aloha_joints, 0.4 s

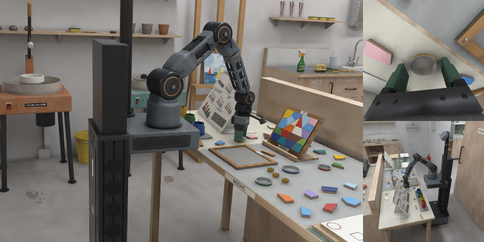R joints -13 44 108 0 28 54, 478 94 876, -1 0 -100, -67 -75 1, 70. Torso joints 583. Base. Camera -440 -1468 1426, 35 90 -27, 93 -35 5
[-0.219, 0.771, 1.892, 0.008, 0.491, 0.940, 0.75, 0.583, 0.000, 0.000, 0.000]

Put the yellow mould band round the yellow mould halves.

[-0.218, 0.806, 1.882, 0.008, 0.466, 0.939, 0.75, 0.583, 0.000, 0.000, 0.000]
